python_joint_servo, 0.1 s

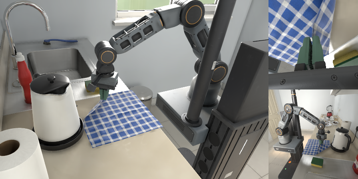R joints -83 30 91 -2 58 -60, 130 496 86, 3 2 -100, 59 81 3, 3. Torso joints 500. Camera -525 713 557, 74 -40 -54, -44 -90 7
arm.servo_j([-1.441, 0.529, 1.583, -0.030, 1.007, -1.053])
arm.gripper.move(0.003)
torso.move(0.500)

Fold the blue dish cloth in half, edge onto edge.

arm.servo_j([-1.488, 0.416, 1.739, -0.034, 0.949, -1.058])
arm.gripper.move(0.006)
